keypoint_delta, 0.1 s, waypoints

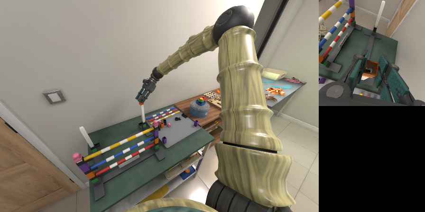R -140 408 671, -57 71 -41, -59 0 81, 26. Base. Camera 744, 0 57 82, 100 0 0

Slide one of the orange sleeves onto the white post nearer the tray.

R501511500494498504502498493 B500500500
